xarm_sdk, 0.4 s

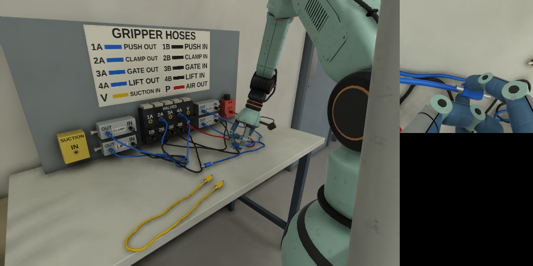R 394 -166 63, 8 35 -93, 22 91 36, 20, tips 0 28 102, 12 1 143, -14 2 144. Base. Camera -83 405 413, 72 -58 -37, -63 -78 -1
arm.set_servo_cartesian([394.1, -165.9, 63.4, 158.8, -0.4, 166.6])
arm.set_gripper_position(118)
arm.move_thumb(0.0, 28.1, 102.0)
arm.move_index(11.6, 0.6, 143.2)
arm.move_middle(-13.7, 2.2, 143.8)
base.move(0.0, 0.0, 0.0)

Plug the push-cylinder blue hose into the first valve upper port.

arm.set_servo_cartesian([444.3, -114.9, 138.5, 153.8, -0.5, 151.2])
arm.set_gripper_position(30)
arm.move_thumb(0.0, 28.0, 102.1)
arm.move_index(-3.8, -0.7, 135.4)
arm.move_middle(3.2, -1.9, 135.1)
base.move(-0.1, 0.0, 0.0)
